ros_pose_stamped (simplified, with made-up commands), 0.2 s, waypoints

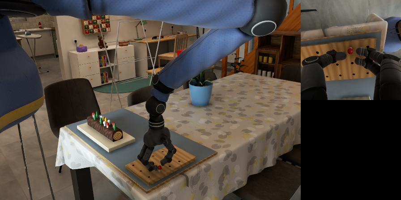R 471 -398 51, 0 0 -100, -76 64 0, 23, tips 0 -24 158, 15 22 160, -15 22 160. Camera -398 -737 670, 87 36 -34, 37 -93 -4
pose: {position: {x: 0.4708, y: -0.3976, z: 0.0512}, orientation: {x: -0.422, y: 0.907, z: -0.001, w: 0.001}}
gripper: {position: 0.0229}
thumb: {thumb_x: 0.0000, thumb_y: -0.0235, thumb_z: 0.1584}
index: {index_x: 0.0152, index_y: 0.0220, index_z: 0.1601}
middle: {middle_x: -0.0152, middle_y: 0.0217, middle_z: 0.1600}

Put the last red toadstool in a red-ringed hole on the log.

pose: {position: {x: 0.4705, y: -0.3979, z: 0.0417}, orientation: {x: -0.422, y: 0.907, z: -0.001, w: 0.003}}
gripper: {position: 0.0228}
thumb: {thumb_x: 0.0000, thumb_y: -0.0234, thumb_z: 0.1585}
index: {index_x: 0.0152, index_y: 0.0221, index_z: 0.1600}
middle: {middle_x: -0.0152, middle_y: 0.0213, middle_z: 0.1594}
